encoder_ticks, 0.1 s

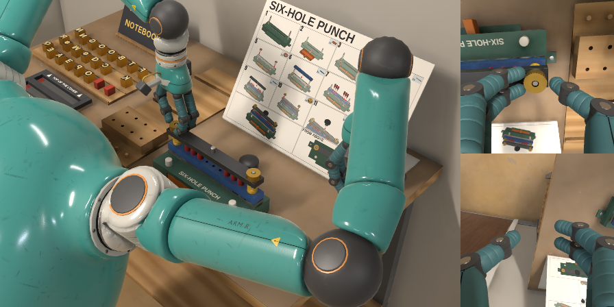R joints 150 112 -91 111 -66 112 109, 382 -413 213, 0 0 -100, -25 97 0, 40, tips 0 -29 146, 12 28 146, -12 28 146. L joints 156 54 -102 121 -58 70 173, 371 35 114, 0 0 -100, 9 100 0, 28, tips 0 23 145, 12 -22 146, -12 -22 146. Torso joints 349. Base. Camera -308 -796 909, 55 54 -64, 71 -71 1
3759,3324,1015,3315,1297,3323,3288,40,0,-29,146,12,28,146,-12,28,146,3825,2659,886,3422,1388,2843,4011,28,0,23,145,12,-22,146,-12,-22,146,349,0,0,2048

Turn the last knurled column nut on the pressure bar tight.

3759,3324,1015,3314,1297,3323,3288,40,0,-29,146,12,28,147,-12,28,147,3822,2659,890,3421,1386,2846,3996,24,0,20,145,12,-19,146,-12,-18,146,349,0,0,2048
